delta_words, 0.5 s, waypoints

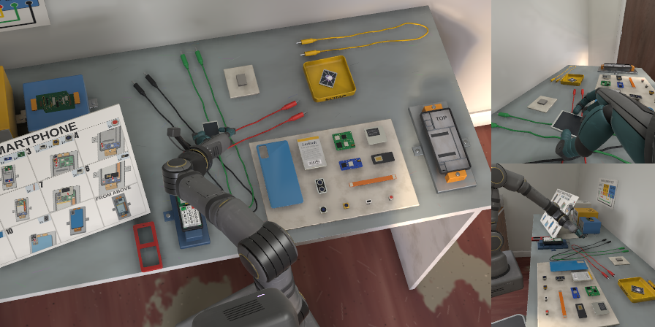R 14 1657 856, -18 66 73, 97 0 23, 19, tips 14 16 91, 14 60 92, 5 37 55. Camera 1753, 5 90 42, 100 -6 0

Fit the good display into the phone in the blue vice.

R left 46 down 16 near 114 tipnear 3 tipright 1 close 15t500504499i500495498m500501499
